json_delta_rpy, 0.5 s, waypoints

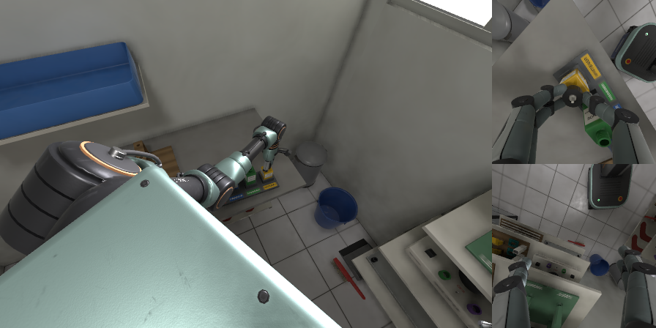R 375 -404 368, 0 0 -100, 0 100 0, 126, tips 0 -75 146, 12 74 147, -12 74 147. L 567 305 123, 4 2 -100, -93 -37 -4, 20, tips 0 19 145, 12 -18 146, -12 -18 146. Base. Head 40 55. Camera 109 45 875, 44 37 -82, 64 -77 0

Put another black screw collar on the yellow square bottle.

{"right": {"position": {"x": 0.0, "y": 0.6, "z": -0.7}}, "left": {"position": {"x": 0.0, "y": 0.0, "z": -4.0}, "rotation": {"roll": -0.3, "pitch": 0.3, "yaw": 0.0}, "grip": 0.05, "thumb": {"thumb_x": 0.0, "thumb_y": -14.7, "thumb_z": -5.8}, "index": {"index_x": 0.0, "index_y": 12.5, "index_z": -4.1}, "middle": {"middle_x": 0.0, "middle_y": 11.5, "middle_z": -3.7}}, "base": {"forward": 0.1, "left": -0.6, "turn_left": 0.0}, "head": {"pan": -0.1, "tilt": 0.0}}
